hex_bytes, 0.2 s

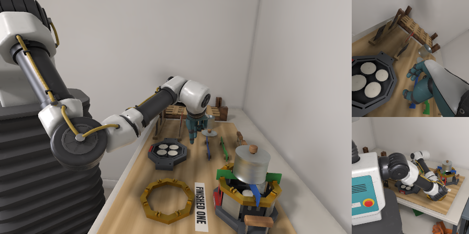R 68 309 609, 3 100 3, 16 -3 99, 32, tips 15 24 124, 24 72 125, 6 71 125, -10 40 66, -21 39 60. Base. Camera 391, 0 35 94, 100 -1 0

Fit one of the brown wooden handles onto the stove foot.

71886B7FA8108039D3B2380080F8078007ED8018007E9805800800800800800800800800800
